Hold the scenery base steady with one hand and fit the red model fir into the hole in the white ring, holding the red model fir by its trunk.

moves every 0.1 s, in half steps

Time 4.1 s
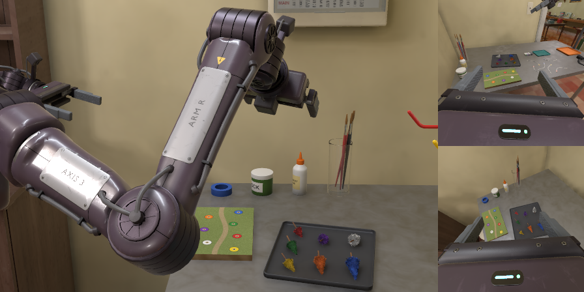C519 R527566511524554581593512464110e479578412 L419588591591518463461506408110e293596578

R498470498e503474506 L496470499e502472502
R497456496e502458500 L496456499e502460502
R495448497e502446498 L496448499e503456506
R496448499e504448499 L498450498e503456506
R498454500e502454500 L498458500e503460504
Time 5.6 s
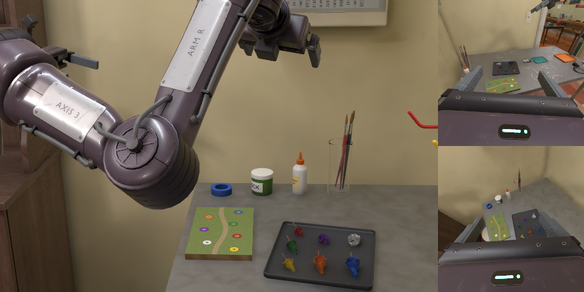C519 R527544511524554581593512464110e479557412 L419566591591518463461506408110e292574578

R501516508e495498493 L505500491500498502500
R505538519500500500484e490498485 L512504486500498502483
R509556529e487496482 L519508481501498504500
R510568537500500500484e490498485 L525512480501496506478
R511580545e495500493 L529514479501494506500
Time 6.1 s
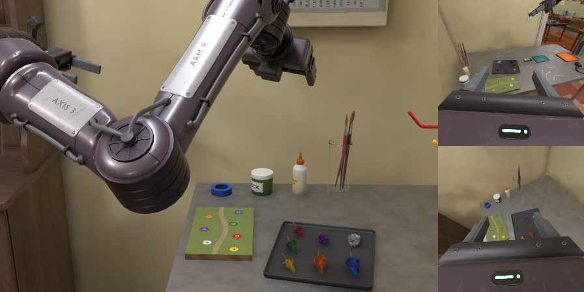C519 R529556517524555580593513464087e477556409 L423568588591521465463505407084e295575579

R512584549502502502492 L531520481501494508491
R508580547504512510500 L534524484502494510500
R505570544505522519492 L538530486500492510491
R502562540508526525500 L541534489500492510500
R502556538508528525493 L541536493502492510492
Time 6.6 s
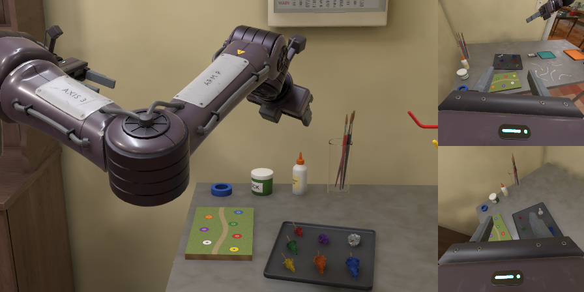C519 R532578530527555579585526453071e478554410 L435575584591529471469502405066e304579581

R502554536508528525500 L540540498502492512500
R501550532508528525492 L540540500500492512491
R501548532506526525500 L539540502500492512500
R499546533506526525492 L537542504502492510491
R497544533506526525500 L538542508502492510500
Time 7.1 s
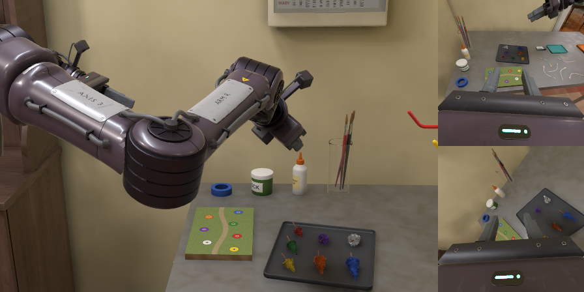C519 R533593540533558575561547436048e482560419 L447587584589539478476500403040e315583583

R495542531506526525492 L536542508502492510491
R499540531506526523500 L536542508502492510500
R499540531506526523493 L534544511502492510492
R498540529508526525500 L534544513502492512500
R498540527506526525492 L532544513500492512491
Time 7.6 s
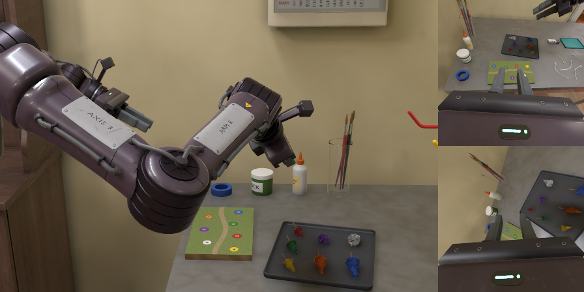C519 R534605549536562570530563428033e481574430 L458600587586549485483499401023e327586584

R498538527506528525500 L532544513500492510500e546512495
R498536529506528525493 L533544515502492510493
R498536527506526523500 L531546515502492510500
R498534525506526523495 L529546516502492510495
R498536525506526525500 L529546516502492510500
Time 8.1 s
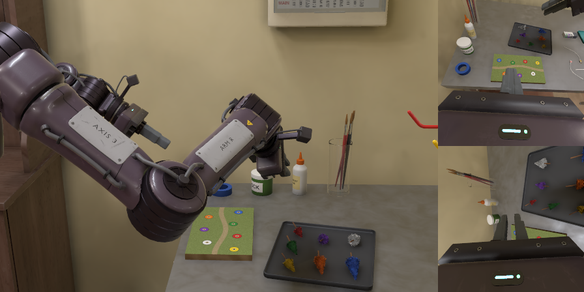C519 R534616556538567564495570429013e479583442 L467613591581557491490498401000e338588583

R498534525508526525500 L529544518502492510500
R498534525506526525500 L529546518500492510500
R498532523506526525500 L529546516502492510500
R498532523506526523500 L527546516502492510500
R499532520506526523500 L525546518502492510500
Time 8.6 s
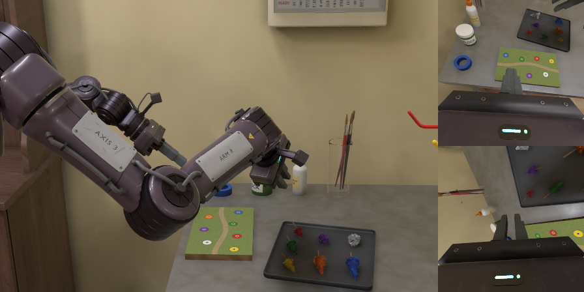C519 R534625563536572559464569437013e476588453 L476625595576564496497498400000e349587582

R499532520506526525500 L525546518502494510500
R499532520506526525500 L525546516500494510500
R499532520506526525500 L523546515500492510500
R501530520506526523500 L518544513502492510500
R501530518506526523500 L514540514502492510500
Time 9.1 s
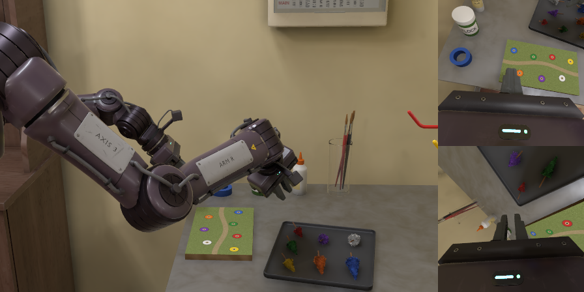C519 R535636570531578555432559456013e472591465 L484640601569572502504499400000e362584579

R501530516506526525500 L512538512501494508500
R500530514506526523500 L509532509501494506500
R502526514505524521500 L507530507501494506500
R502524510505520519500 L503526506
R501522508504514514500 L500520502
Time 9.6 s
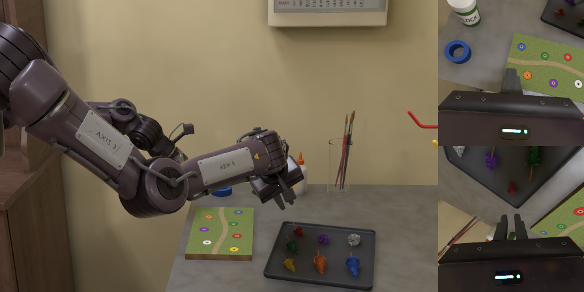C519 R537645574526581552413543477013e470590475 L487650604564576506509500400000e371582576

R505524505503508508500 L498516500
R507522505 L498512498
R502512502
R498502498
R496496499500500498500
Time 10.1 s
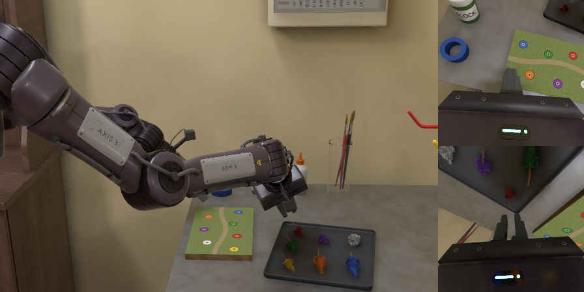C519 R538650575525581553410540481013e470589478 L488653604564576506509500400000e373581575

L496498499
hold
R498498498
hold
hold
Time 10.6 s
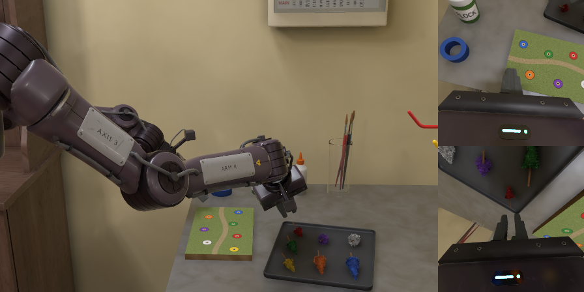C519 R538650575525581553411540481013e470589478 L488653604564576506509500400000e373581575

R496494499 L494494499
R493494497 L493494497
L493496497
R496496499
hold
hold
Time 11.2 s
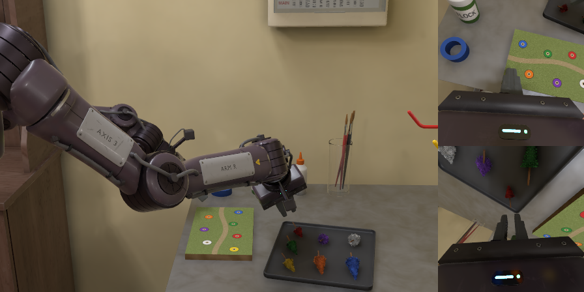C519 R538649575526581553411541481013e470589477 L487653603564576506509500400000e372582575

R502512502498500500496 L496506499
R509524503498502500500 L496516499
R511530502 L496520499
R511530502 L496518499
R511524502 L496514499
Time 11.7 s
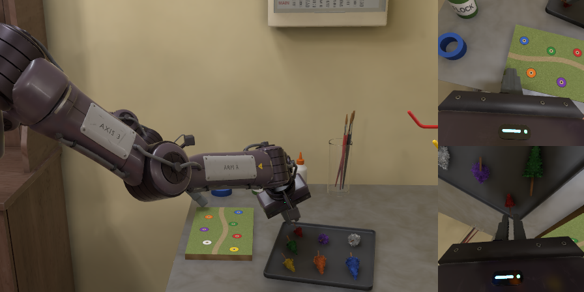C519 R541656576526582552410540481008e471586482 L487657604564576506509500400000e374582574

R506518499 L496510499
R502512498 L496506499
R500508498 L495504497
L493504497
hold
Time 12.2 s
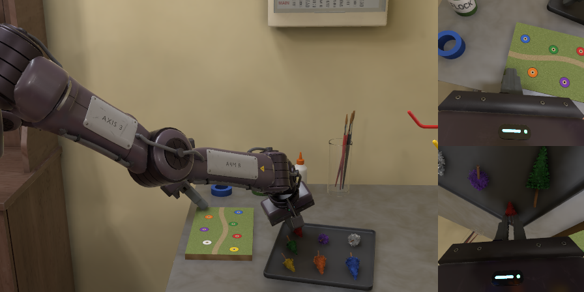C519 R543660576526582552410540481008e472582487 L487659604565576506509500400000e375581573

hold
hold
hold
R493496497
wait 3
R497496496
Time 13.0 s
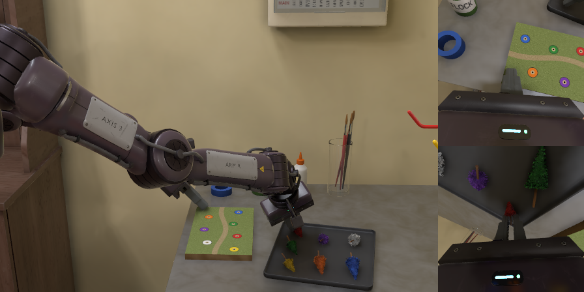C519 R543660576526582552410540481008e472583486 L487659604565576506509500400000e375582573

R497498496500500498497
R497498496
hold
hold
hold
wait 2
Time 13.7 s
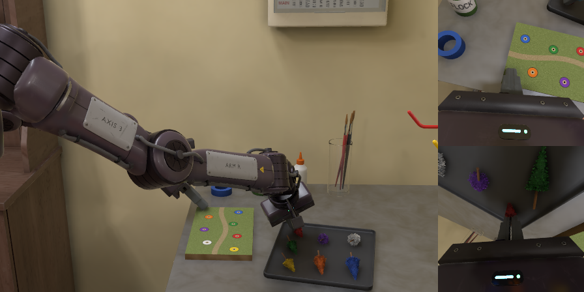C519 R543660576526582551411541481002e472583486 L487659604565576506509500400000e375582573

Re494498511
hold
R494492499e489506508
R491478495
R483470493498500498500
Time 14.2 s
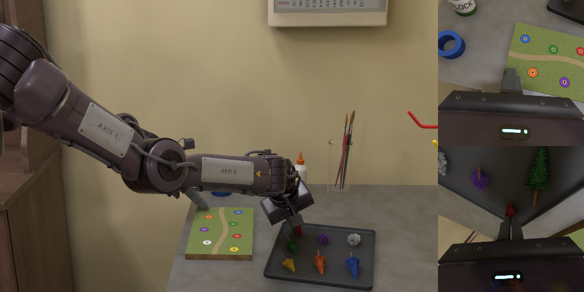C519 R542659575526582551411541481002e469586485 L487659604565576506509500400000e375582573

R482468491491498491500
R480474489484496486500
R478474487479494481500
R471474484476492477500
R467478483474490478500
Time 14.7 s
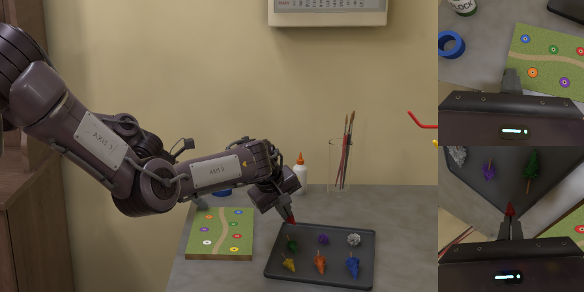C519 R537651572536584540418549470002e467592477 L487659604565576506509500400000e375581573

R465480483474490478500
R463482484474492476500
R463484482474492476500
R461486482474492476500
R461488484472492476500
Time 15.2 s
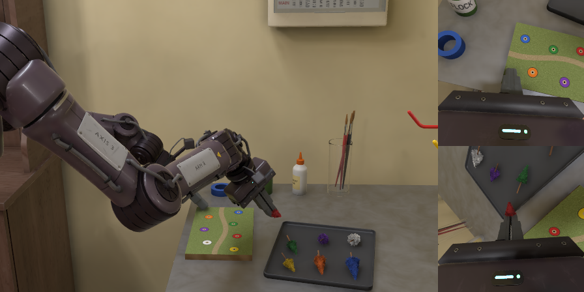C519 R527647568552582522434556450002e468593470 L487659604565576506509500400000e375581573

R461490484472490476500
R459490484474490476500
R459492484474492478500
R459494484474492478500
R458494489474492476500
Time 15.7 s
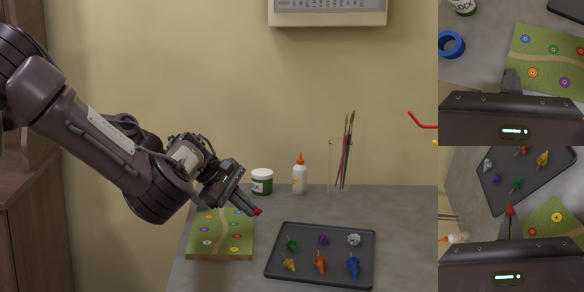C519 R516645563569572508451553431002e473589470 L487659604565576506509500400000e375581573

R458494489474492476500
R458496489472492476500
R458498489472492476500
R456498491474492476500
R456500491474490478500
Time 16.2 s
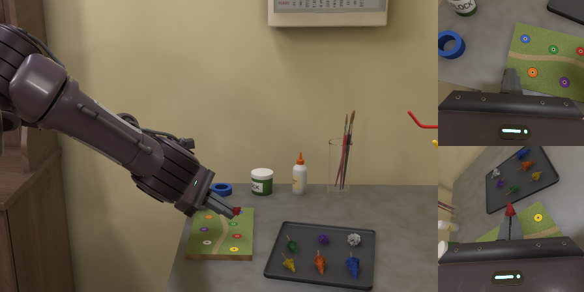C519 R504644560584555497469543415002e475584478 L487659604565576506509500400000e375581573

R458502490474490478500
R460504492474492476500
R459506494474492476500
R498498498500500500500 L496498499500500500500
hold
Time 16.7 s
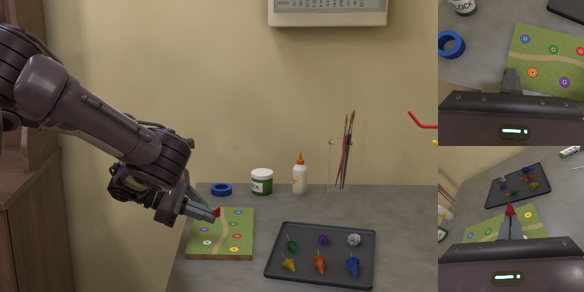C519 R496645559591540495481531407002e473583485 L487659604565576506509500400000e375582573

hold
hold
hold
R498500500
R494504499495498497500
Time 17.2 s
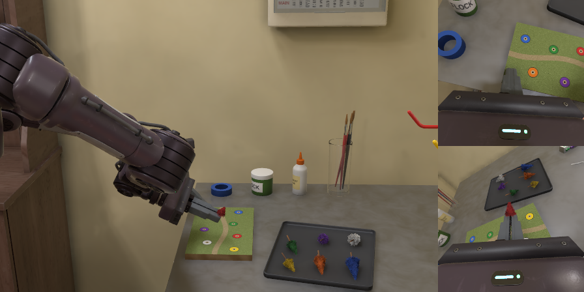C519 R498645559590543495479533408002e473583484 L487659604565576506509500400000e375582573

R488508498491496491500
R486508498488496488500
R486508498488496488500
R488510498488496490500
R498498498500500500500
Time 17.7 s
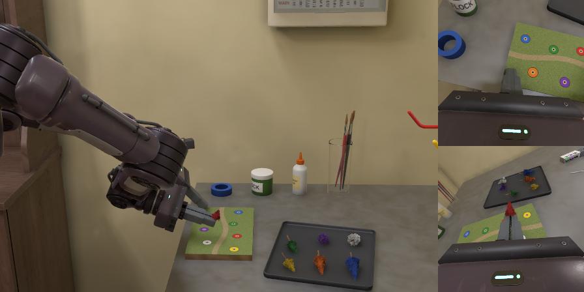C519 R495648559594533494486524404002e470583489 L487659604565576506509500400000e375582573

hold
hold
hold
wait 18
R498500498
Re491492507 Le519482491
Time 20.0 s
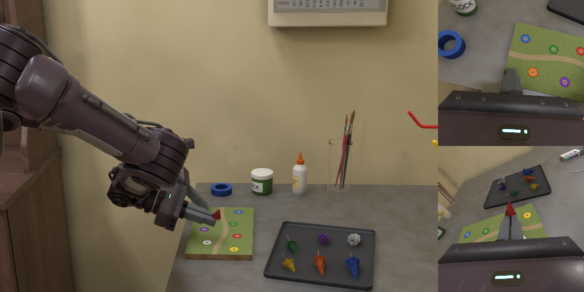C519 R495647559594535494484526405002e470583488 L487659604565576506509500400000e375582573

Re485484510 Le528466483
Re484478513 Le535456480
Re484480513 Le539454478
R500498500e485482510 Le541456475
R500496500e489488508 L495496497e533466481
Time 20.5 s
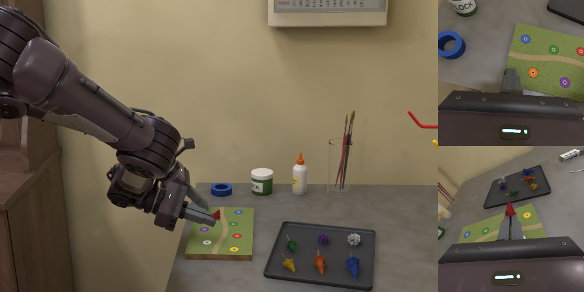C519 R495647559594535494484526405002e467578490 L488659604565576506509500400000e382572568

Le520480489
R498498498
hold
hold
R496506499495498495500
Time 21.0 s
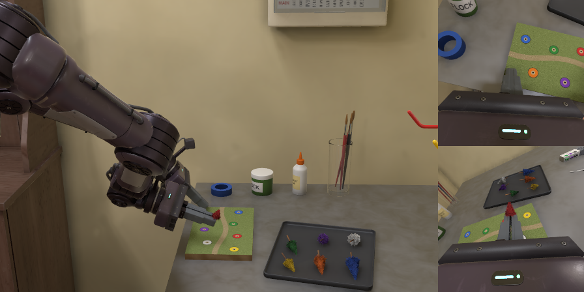C519 R495647559594534494485526405002e467577490 L488659604565576506509500400000e384570567

R491512497488496490500
R488514498486494488500
R485512496484494486500
R483512497481492483500
R482512499481492483500
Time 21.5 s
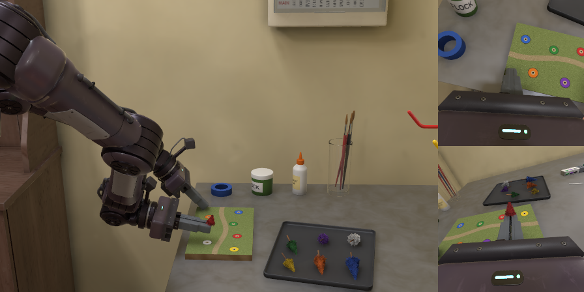C519 R492651558597522496492514401002e460579496 L488659604565576506509500400000e384570567

R482512499483494484500
R481510497484494486500
R483506497486494490500
R488504498491496493500
R493502497
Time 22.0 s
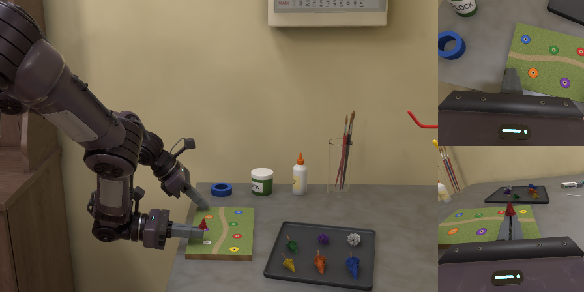C519 R488654558599510499499500400002e450582500 L488659604565576506509500400000e384570567

R498500498500500498500
R500498498
hold
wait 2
R500498498
R502498500
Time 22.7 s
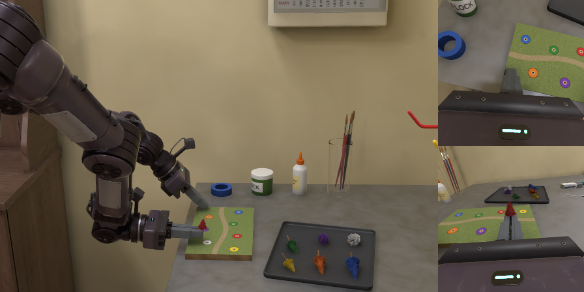C519 R488654558600510498498500400002e449582500 L488659604565576506509500400000e384570567

hold
R500498498
hold
hold
R498500498499500496500
R497502496499500492500
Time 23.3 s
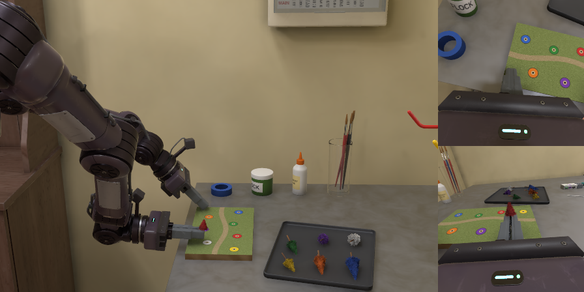C519 R488655558600508498498500400002e448582501 L488659604565576506509500400000e384570567

R497502496501502492500
R498500498501502494500
R498498498
hold
hold
hold
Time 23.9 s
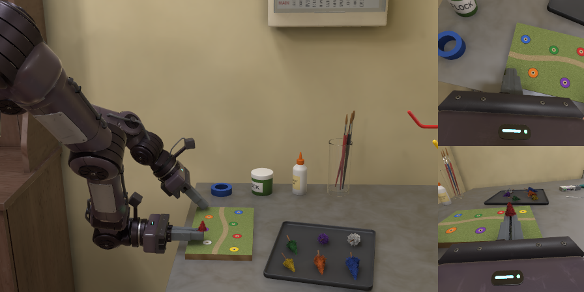C519 R488655558600504497497500400002e443584502 L488659604565576506509500400000e384570567

R502498498
R504500497
R506504497
R510506496
R510504498
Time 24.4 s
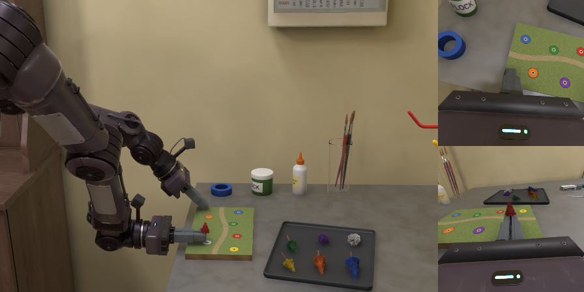C519 R490657558600504497497500400002e441584502 L488659604565576506509500400000e383570567

R508502499
R504500497
R501500496
hold
R501500496
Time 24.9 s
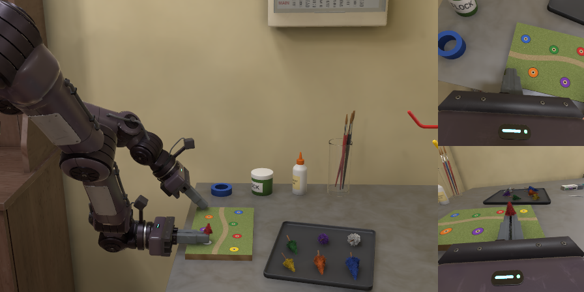C519 R491657558600504497497500400002e439585503 L487659604565576506509500400000e384570567

R499502496
hold
R497498496
hold
hold
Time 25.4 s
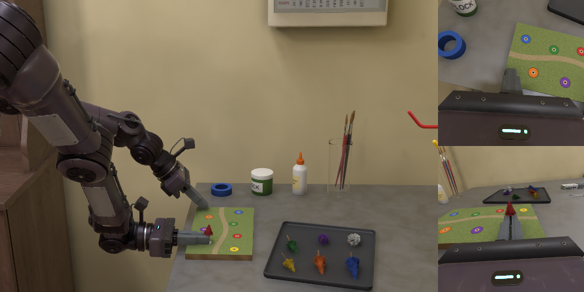C519 R491658558600504497497500400002e437585503 L488659604565576506509500400000e384570567

R497496496500500500540
R497496496500500500540
R497496496500500500540
R497496496500500500540
R499496496500500500533
hold
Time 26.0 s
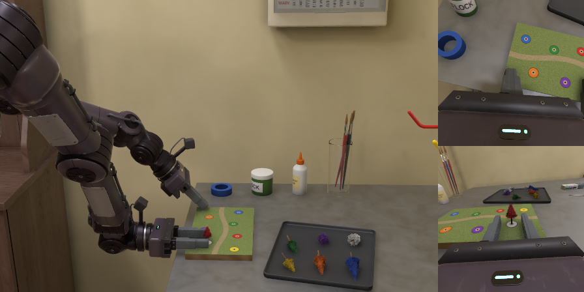C519 R491658558600504498498500400042e437585503 L488659604565576506509500400000e383570567

hold
hold
hold
hold
hold
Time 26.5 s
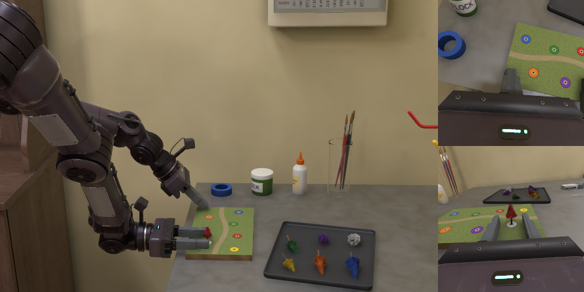C519 R491658558600504498498500400043e437585503 L488659604565576506509500400000e383570567

hold
hold
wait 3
R491496495498498502500 L493490495
R483492495499494506510 L493484495500500500516
R481488495500492510500 L491478497
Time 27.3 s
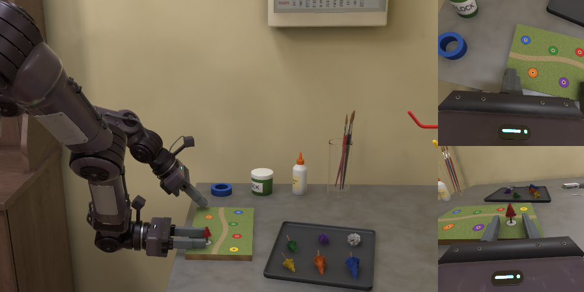C519 R489658558600506500500499400043e443584502 L487657604565576506509500400000e380572569

R481486497498490514519 L489472496500500500531
R479486497497486517500 L485468496
R475484498495484521512 L483468495500500500540
R475482498496482523500 L479466495500500500534
R475482498496480525509 L477464496500500498535
